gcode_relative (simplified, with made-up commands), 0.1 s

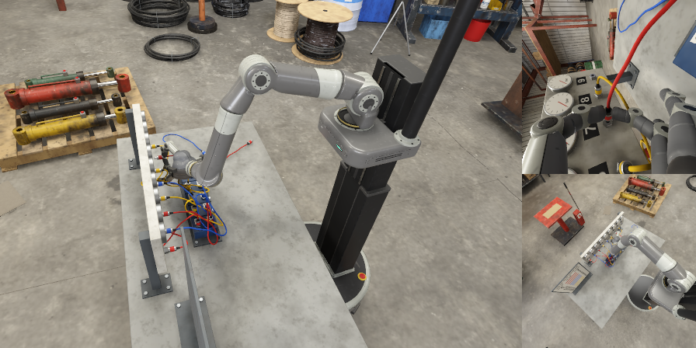R 728 -266 1005, 45 -84 -30, 4 35 -94, 7, tips 0 -17 159, 30 94 177, 0 14 161, -30 94 177. Base. Camera 835 868 1989, -32 -65 -69, -93 37 8

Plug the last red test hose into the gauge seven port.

G91 G1 X2.3 Y-0.5 Z0.4 A0.0 B0.0 C0.0 S0.0
M100 (thumb) 0.0 2.0 -2.0
M100 (middle) 0.0 -2.0 -3.0
